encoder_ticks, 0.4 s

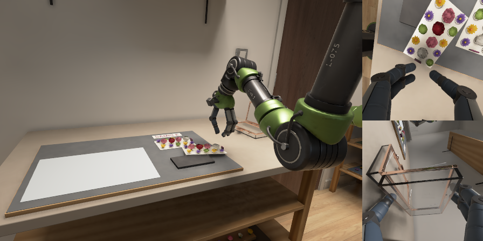R joints 19 21 61 57 -84 -91, 648 -175 79, 41 91 11, 2 -13 99, 104, tips 0 -61 146, 12 60 147, -12 60 147. L joints -7 4 116 -15 -88 -161, 504 194 86, -10 1 -99, 96 27 -10, 25, tips 0 21 145, 12 -21 147, -12 -21 146. Torso joints 627. Base. Camera -140 607 337, 90 -35 -28, -35 -94 4
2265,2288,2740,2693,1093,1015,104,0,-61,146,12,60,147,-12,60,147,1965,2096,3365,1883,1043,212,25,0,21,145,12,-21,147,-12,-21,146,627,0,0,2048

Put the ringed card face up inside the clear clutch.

2265,2288,2740,2693,1094,1014,89,0,-49,147,12,50,148,-12,49,149,1973,2089,3373,1912,1047,166,26,0,22,145,12,-21,147,-12,-21,146,627,0,0,2048
